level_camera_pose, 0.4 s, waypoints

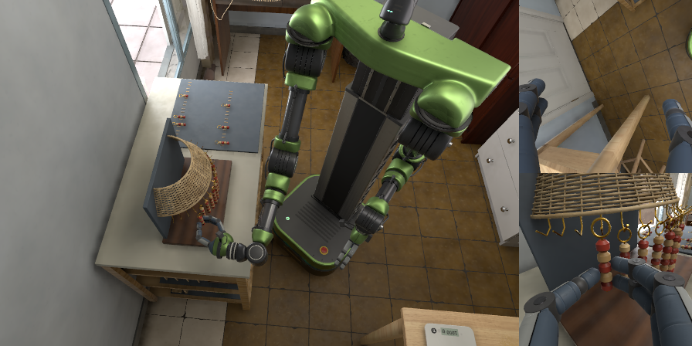R -203 1196 487, -64 10 76, 76 0 65, 11, tips 0 -14 144, 12 14 146, -12 14 147. L 337 1318 410, -32 85 -42, 51 53 68, 126, tips 0 75 145, 12 -74 147, -12 -74 146. Base. Camera 1340, 0 86 51, 100 0 0
R449799372436510576576500565011t500500500i500500500m500500500 L584829353468585458551553568126t500500500i500500500m500500500 B500500500

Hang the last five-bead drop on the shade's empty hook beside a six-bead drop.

R446801376435510575576500565008t500501500i500499500m500499500
